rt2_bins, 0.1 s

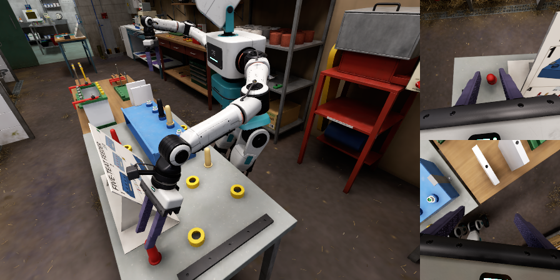R 400 -440 275, 0 0 -100, -50 -87 0, 128. L 608 659 121, 47 16 -87, 32 -95 0, 48. Base. Camera 529 1015 643, -26 -78 -57, -94 34 -4

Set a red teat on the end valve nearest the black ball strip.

0 128 128 128 128 128 128 0 128 128 119 128 128 128 166 128 128 128
